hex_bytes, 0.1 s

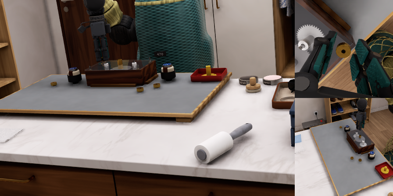R -245 415 2043, -1 100 -1, -1 1 100, 36. Camera 540, -4 29 96, 99 13 0

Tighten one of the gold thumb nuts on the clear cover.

80180480A8147FF54AACC
